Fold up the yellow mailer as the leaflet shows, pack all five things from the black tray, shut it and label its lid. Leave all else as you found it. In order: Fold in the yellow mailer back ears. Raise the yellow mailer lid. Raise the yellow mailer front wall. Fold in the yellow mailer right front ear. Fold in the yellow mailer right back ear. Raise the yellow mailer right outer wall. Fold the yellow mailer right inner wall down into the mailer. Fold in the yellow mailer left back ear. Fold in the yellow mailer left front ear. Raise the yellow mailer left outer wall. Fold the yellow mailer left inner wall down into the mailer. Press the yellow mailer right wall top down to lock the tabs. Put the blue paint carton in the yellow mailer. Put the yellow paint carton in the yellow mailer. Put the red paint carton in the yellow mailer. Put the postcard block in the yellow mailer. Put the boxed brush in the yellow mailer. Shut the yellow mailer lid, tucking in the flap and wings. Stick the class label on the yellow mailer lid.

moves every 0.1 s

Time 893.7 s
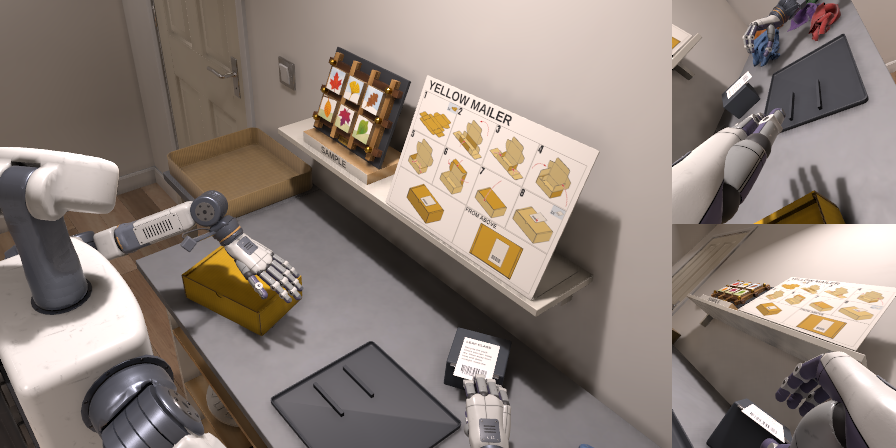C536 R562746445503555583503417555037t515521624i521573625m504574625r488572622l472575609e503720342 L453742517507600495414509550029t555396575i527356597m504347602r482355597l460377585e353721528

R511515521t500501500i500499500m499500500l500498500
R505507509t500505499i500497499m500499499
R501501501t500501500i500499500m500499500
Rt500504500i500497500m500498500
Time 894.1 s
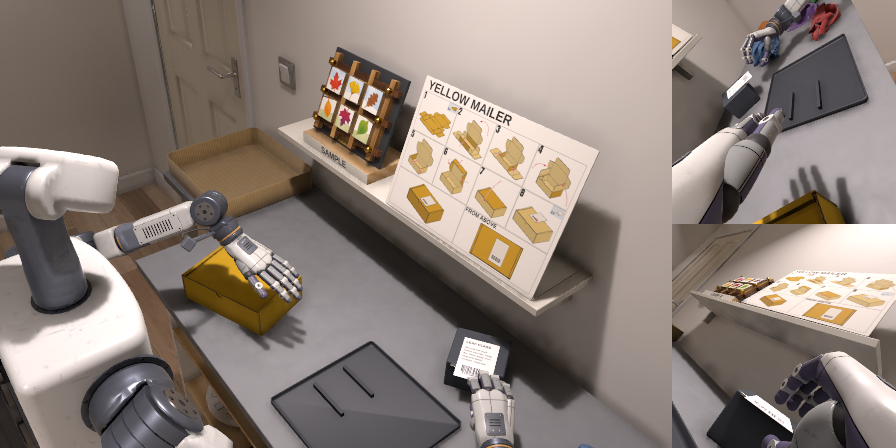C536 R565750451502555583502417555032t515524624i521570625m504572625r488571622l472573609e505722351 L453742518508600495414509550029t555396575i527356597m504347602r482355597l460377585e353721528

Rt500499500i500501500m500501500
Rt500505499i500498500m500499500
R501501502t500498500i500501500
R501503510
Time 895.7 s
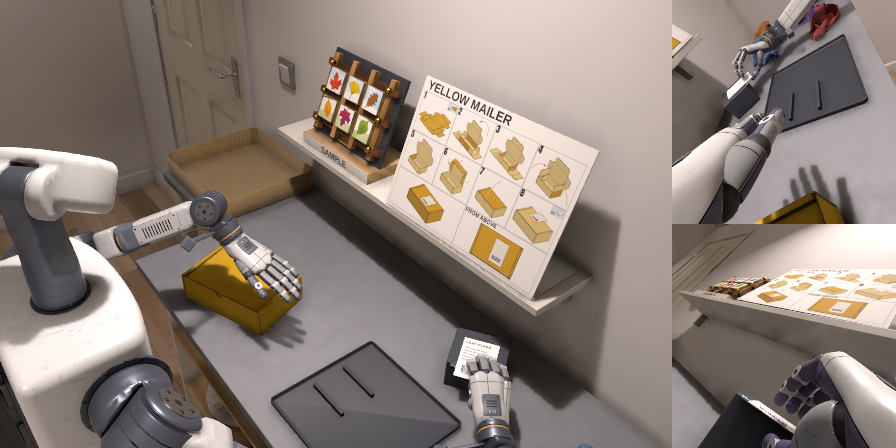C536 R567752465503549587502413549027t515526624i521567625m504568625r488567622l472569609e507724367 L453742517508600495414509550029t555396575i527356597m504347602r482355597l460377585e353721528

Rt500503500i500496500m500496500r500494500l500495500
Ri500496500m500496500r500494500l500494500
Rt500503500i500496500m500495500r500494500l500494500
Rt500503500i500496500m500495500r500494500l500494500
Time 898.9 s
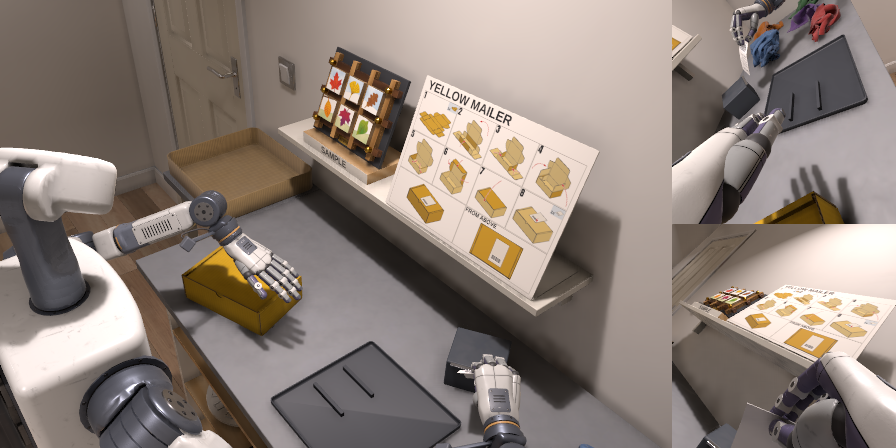C536 R564730448503555583502417555000t515540623i520551625m504551625r488551621l472549610e507713340 L452741517508600495414509550029t555396575i527356597m504347602r482355597l460377585e353721528

hold
hold
hold
R483494495503503501500
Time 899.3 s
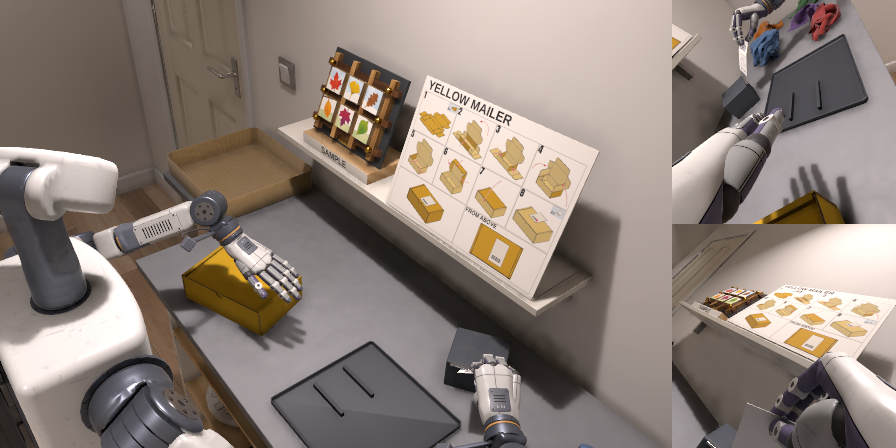C536 R564730448503555583502417555000t515540623i520551625m504551625r488551621l472549610e507713340 L453742517508600495414509550029t555396575i527356597m504347602r482355597l460377585e353721528

R465490491506506502500
R452489493507507502500
R448491499508507502500
R446495507507506502500
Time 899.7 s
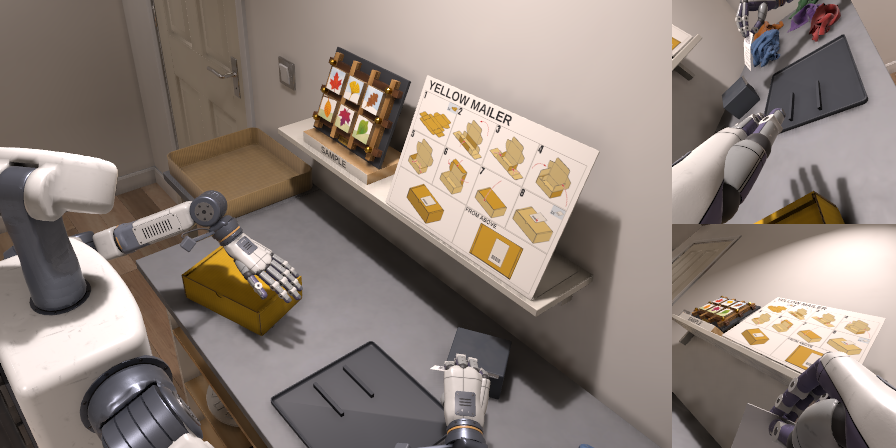C536 R548726446510548587508412547000t515540623i520551625m504551625r488552621l472549610e497717328 L452741517508600495414509550029t555396575i527356597m504347602r482355597l460377585e353721528

R445499514507506502500
R443500518506505502500
R442501518506505502500
R444501520506505501500
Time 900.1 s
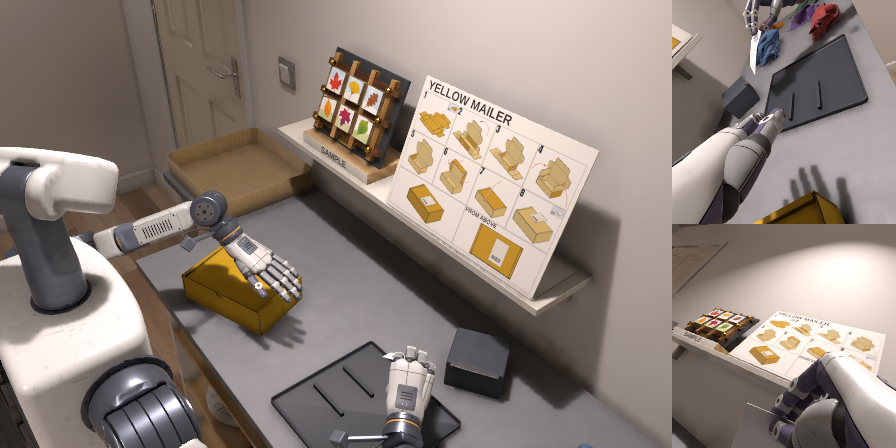C536 R526725452515541590514409539000t515540623i520551625m504551625r488552621l472549610e482730326 L453742517508600495414509550029t555396575i527356597m504347602r482355597l460377585e353721528

R446502523506505501500
R448502528505504501500
R449503532504503501500
R451504534503502501500
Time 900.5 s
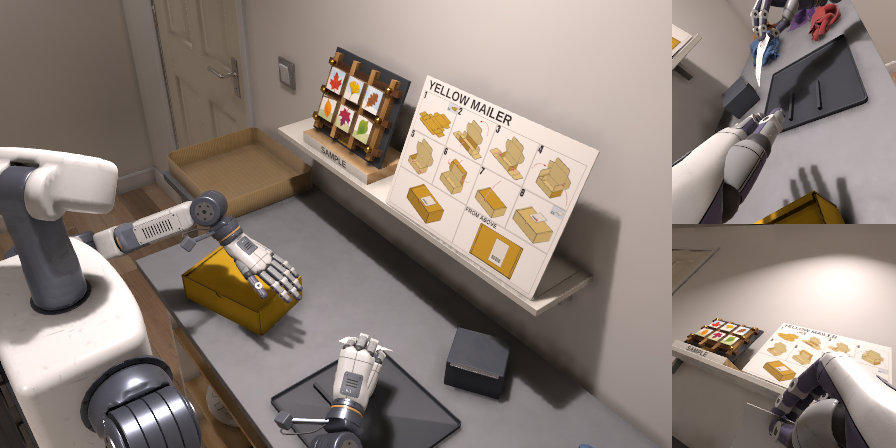C536 R506726463520535591518407532000t515540623i520551625m504551625r488551621l472549610e464745336 L453742517508600495414509550029t555396575i527356597m504347602r482355597l460377585e353721528

R451505535503503501500
R451504535503503501500
R453504533503503501500
R470502522
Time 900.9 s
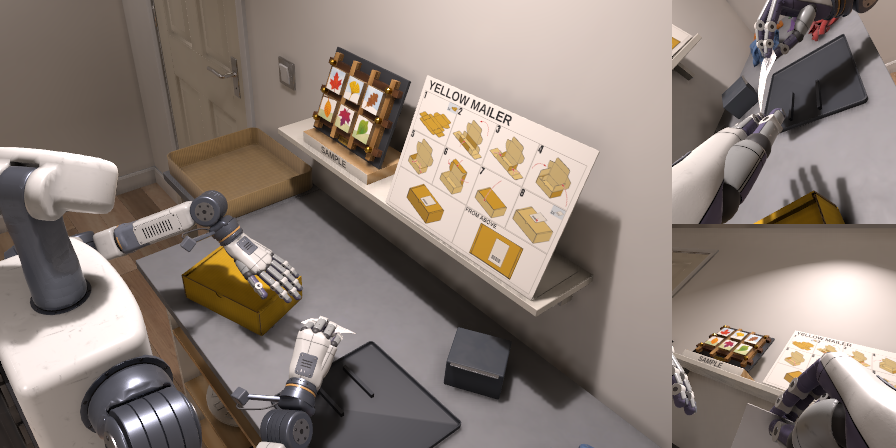C536 R487727477524531592520406527000t515540623i520551625m504551625r488551621l472549610e445754351 L453742517508600495414509550029t555396575i527356597m504347602r482355597l460377585e353721528

R488501509
hold
hold
hold
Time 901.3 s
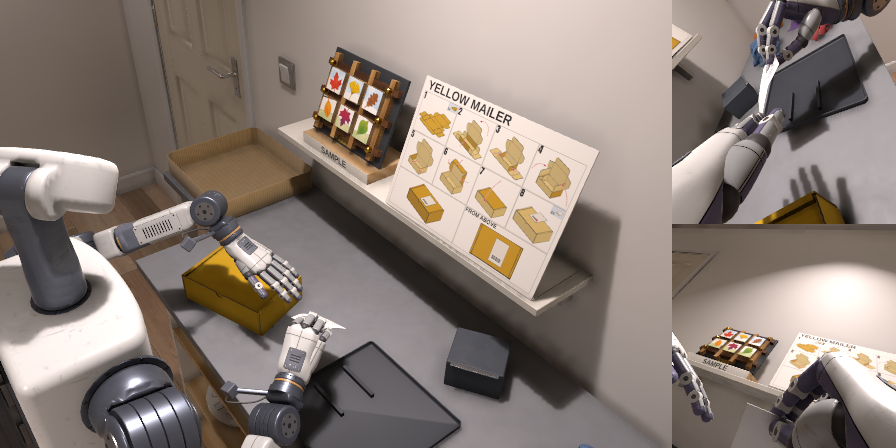C536 R484728479524531592520406526000t515540623i520551625m504551625r488551621l472549610e441755353 L453742517508600495414509550029t555396575i527356597m504347602r482355597l460377585e353721528

B500504500
B500512500
B501524500
B501537500
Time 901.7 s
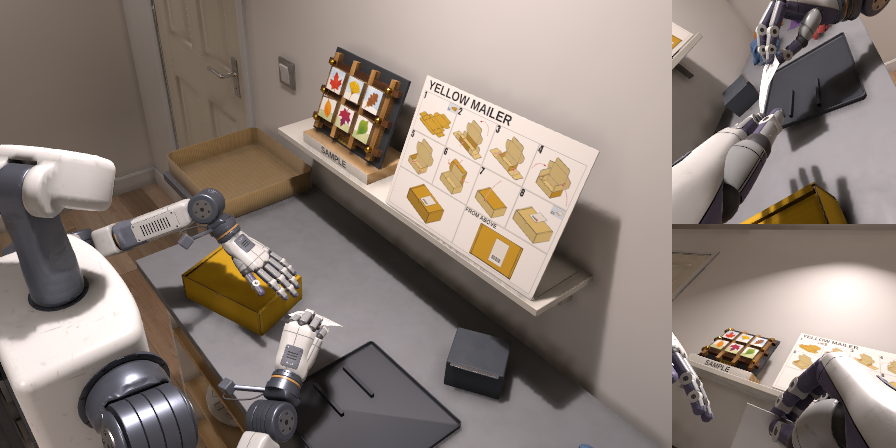C536 R481728482524531592520406526000t515540623i520551625m504551625r488551621l472549610e439754357 L450741521507600496414509550029t555396575i527356597m504347602r482355597l460377585e350721532

B501548500
B502556500
B502561500
B502563500
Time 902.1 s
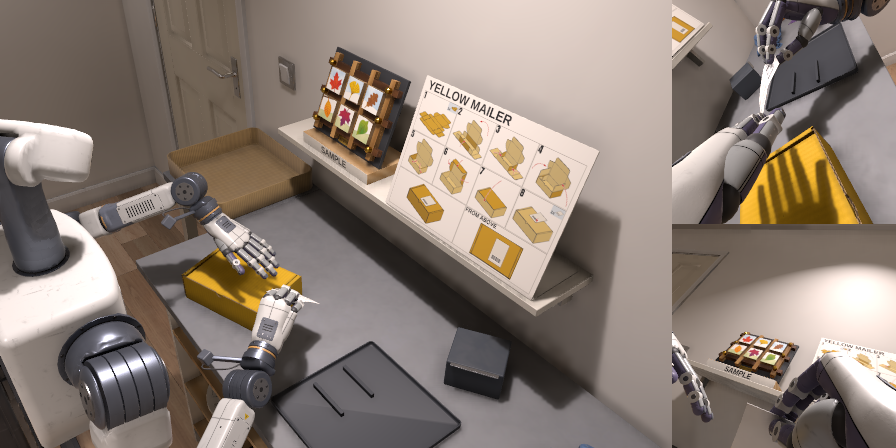C536 R467728502524531592520406526000t515540623i520551625m504551625r488551621l472549610e425754376 L436742540508600495414509550029t555396575i527356597m504347602r482355597l460377585e336721551

B502563500
B502560500
B502555500
Rt500507498 B501548500
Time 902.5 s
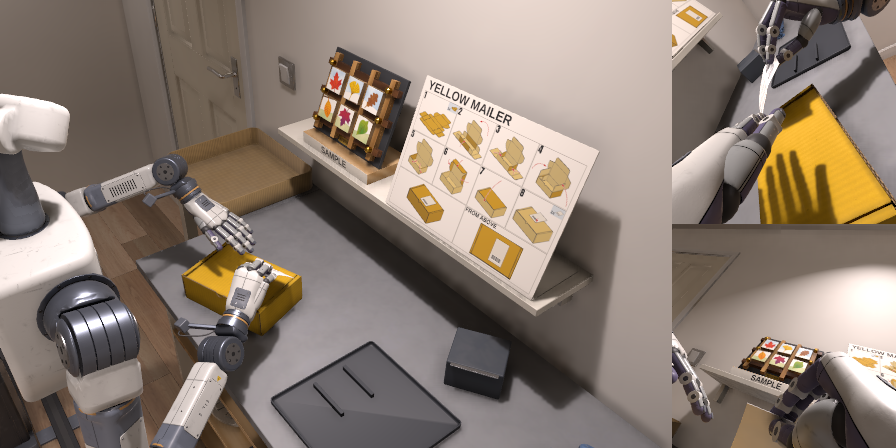C536 R452728524524531592520406526000t515540623i520551625m504551625r488551621l472549610e410754398 L421742562508600495414509550029t555396575i527356597m504347602r482355597l460377585e321721572

B501538499
B501526499
B500513500
hold
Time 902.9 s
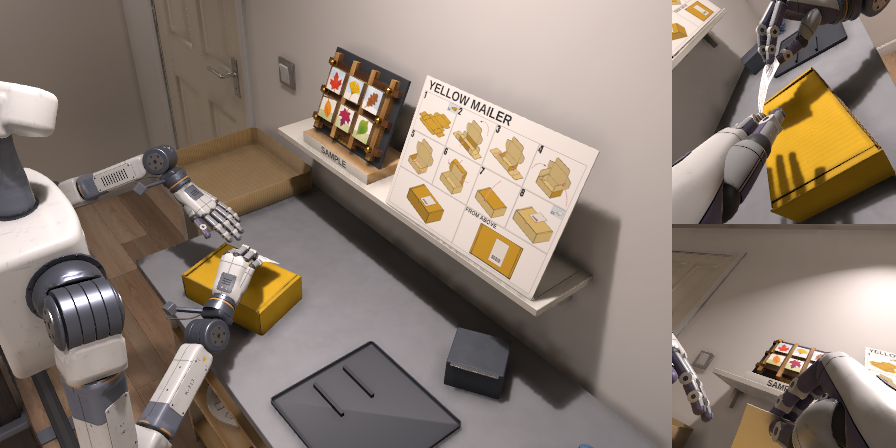C536 R444728534524531592520406527000t515540623i520551625m504551625r488551621l472549610e402754408 L413742572508600495414509550029t555396575i527356597m504347602r482355597l460377585e314721582

hold
hold
hold
hold
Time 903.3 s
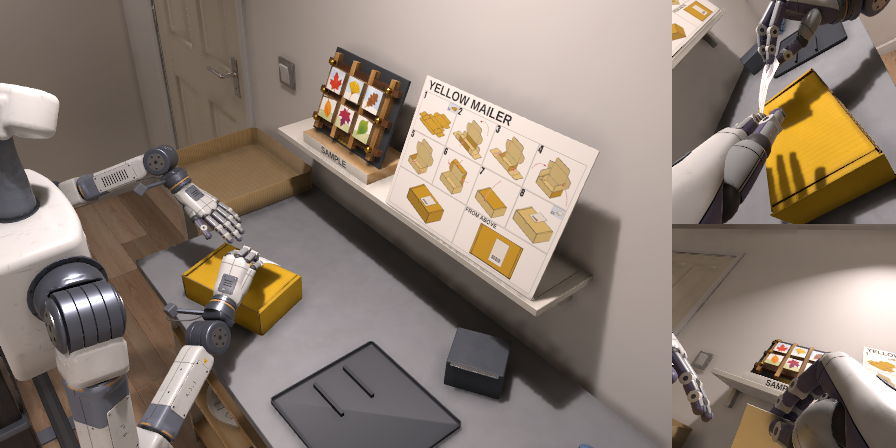C536 R445728533524531592520406526000t515540623i520551625m504551625r488551621l472549610e403754407 L414742571508600495414509550029t555396575i527356597m504347602r482355597l460377585e314721582

hold
hold
R500501500
R495508505500499500500 L501501499
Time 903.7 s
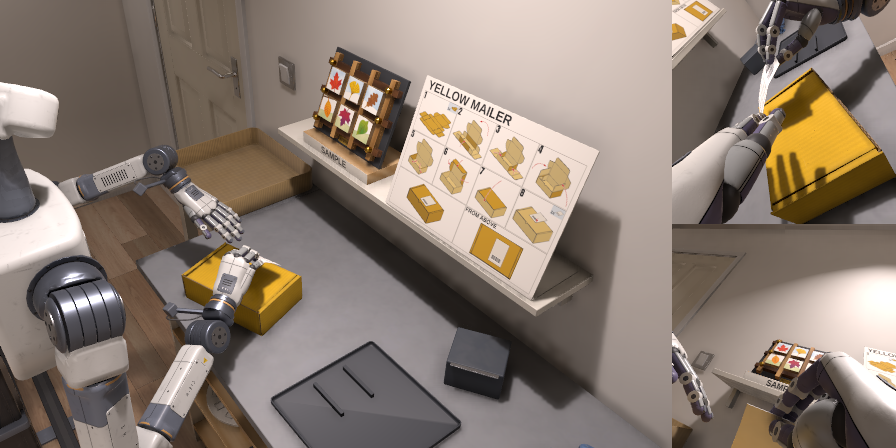C536 R445728533524531592520406526000t515540623i520551625m504551625r488551621l472549610e403754407 L414742571508600495414509550029t555396575i527356597m504347602r482355597l460377585e314721582

R490515510500498500500 L501503498
R487519513500497500500 L502504497
R488519512 L502504496
R492518507 L502504496
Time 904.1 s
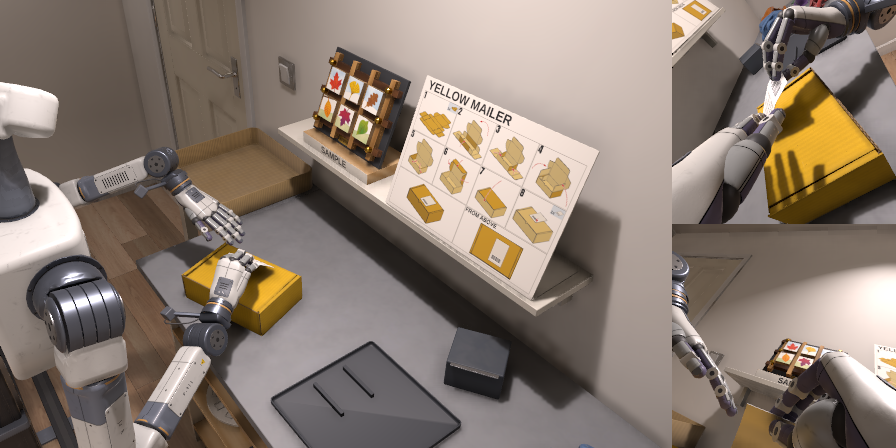C536 R440734538522531593519406527000t515540623i520551625m504551625r488551621l472549610e399755410 L415743570508600495414509550029t555396575i527356597m504347602r482355597l460377585e315722581

R496516501501499499500 L502504496
R498515497502500498500 L502503497
R498514495503500496500 L502503497
R497514495503500495500 L502503497
